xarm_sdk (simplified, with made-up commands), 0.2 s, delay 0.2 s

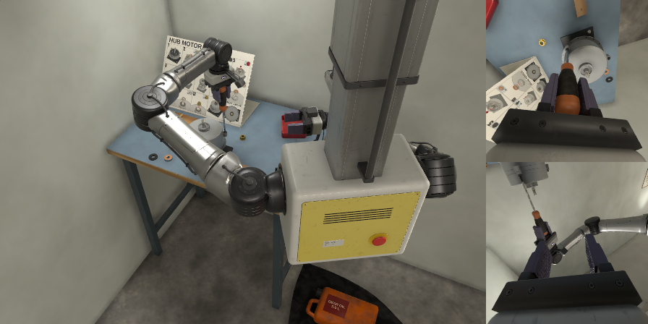R 452 60 1008, -2 100 0, -100 -2 0, 56. L 566 284 1066, 0 0 -100, -50 87 0, 29. Base. Camera -666 279 1922, 72 -3 -69, -9 -100 -4
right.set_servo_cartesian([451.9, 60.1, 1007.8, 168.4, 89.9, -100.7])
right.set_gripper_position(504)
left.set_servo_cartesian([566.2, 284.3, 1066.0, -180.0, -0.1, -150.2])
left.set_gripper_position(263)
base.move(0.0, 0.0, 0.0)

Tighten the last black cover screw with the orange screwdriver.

right.set_servo_cartesian([451.8, 59.9, 1007.8, 189.5, 89.9, -79.6])
left.set_servo_cartesian([565.8, 283.1, 1063.0, -179.9, -0.1, -205.7])
left.set_gripper_position(209)
base.move(0.2, -0.1, 0.0)
